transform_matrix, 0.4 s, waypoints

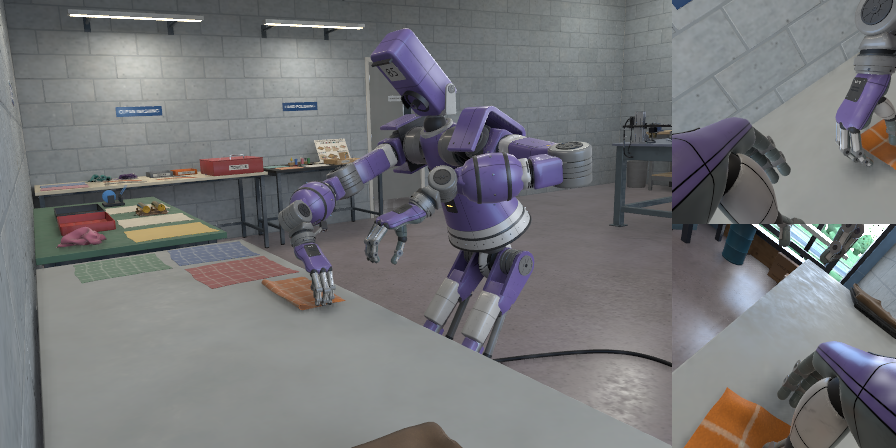R 586 141 823, 0 -1 -100, 2 100 -1, 46, tips 15 16 124, 21 78 126, 4 78 125, -12 78 122. L 499 299 943, 25 -9 -96, -96 9 -26, 47, tips 15 -16 124, 21 -78 126, 4 -78 125, -13 -78 122. Base. Camera 1193 1342 1257, -47 -86 -18, -87 49 -5
right matrix: -1.000 0.024 -0.004 0.586 0.024 1.000 -0.009 0.141 0.004 -0.010 -1.000 0.823; gripper: 0.046; thumb: 0.015 0.016 0.124; index: 0.021 0.078 0.126; middle: 0.004 0.078 0.125; ring: -0.012 0.078 0.122
left matrix: -0.111 -0.962 0.248 0.499 -0.992 0.091 -0.089 0.299 0.063 -0.256 -0.965 0.943; gripper: 0.047; thumb: 0.015 -0.016 0.124; index: 0.021 -0.078 0.126; middle: 0.004 -0.078 0.125; ring: -0.013 -0.078 0.122
base: 0.000 0.000 0.000

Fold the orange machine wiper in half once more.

right matrix: -1.000 0.025 -0.002 0.586 0.025 1.000 -0.011 0.141 0.001 -0.011 -1.000 0.817; gripper: 0.047; thumb: 0.015 0.017 0.124; index: 0.021 0.077 0.126; middle: 0.004 0.076 0.125; ring: -0.012 0.077 0.122
left matrix: -0.111 -0.962 0.248 0.499 -0.992 0.091 -0.090 0.299 0.064 -0.256 -0.965 0.943; thumb: 0.015 -0.017 0.124; index: 0.021 -0.077 0.126; middle: 0.004 -0.077 0.125; ring: -0.013 -0.077 0.122
